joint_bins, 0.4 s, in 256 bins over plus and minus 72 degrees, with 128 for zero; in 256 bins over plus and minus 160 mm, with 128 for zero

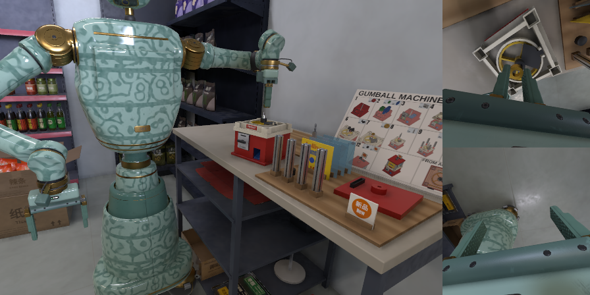R joints 33 54 -64 105 73 -85 74, 359 -293 706, 0 0 -100, 0 -100 0, 110. L joints 60 83 -43 120 135 -126 -44, 376 411 1028, 0 1 -100, 83 -55 0, 21. Torso joints 323. Base. Camera 1113 -237 1143, -82 50 -29, 52 86 3

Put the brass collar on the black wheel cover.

128 128 128 128 128 128 128 255 128 125 127 129 127 128 131 2 128 128 128 128
